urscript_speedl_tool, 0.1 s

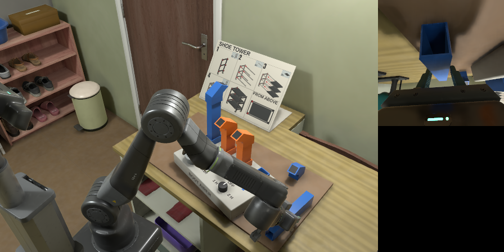R 284 913 668, 55 69 48, -65 0 76, 46. Base. Camera 956, -3 62 78, 100 5 0

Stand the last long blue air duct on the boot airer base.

speedl(in_tool([-0.003, 0.001, -0.004, 0.00, 0.00, 0.00]), a=5)
rq_move(241)
set_base([0.000, 0.000, 0.00])
